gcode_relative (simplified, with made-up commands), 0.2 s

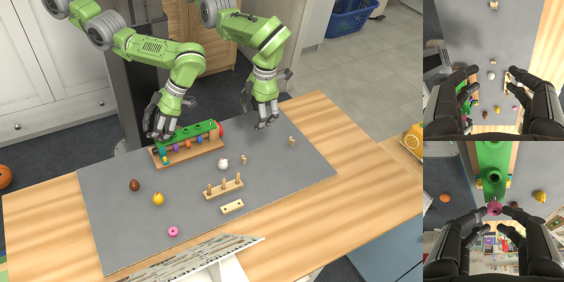R 448 -103 139, 2 -51 -86, 100 1 1, 23, tips 18 -17 146, 18 22 147, -18 13 145, -18 -13 146. L 579 171 209, 0 0 -100, 100 -1 0, 52, tips 18 34 146, 18 -34 147, -18 -34 146, -18 34 147. Base. Camera 1131 -249 869, -59 30 -75, 43 90 2

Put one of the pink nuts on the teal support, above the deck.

T1 G91 G1 X0.0 Y0.0 Z0.0 A0.0 B0.0 C0.0 S19.6
T1 M100 (thumb) 0.0 -1.4 0.9
T1 M100 (middle) 0.0 0.1 1.2
T1 M100 (ring) 0.0 -1.2 0.9
T2 G91 G1 X0.0 Y0.0 Z0.0 A0.0 B0.0 C0.0 S52.5
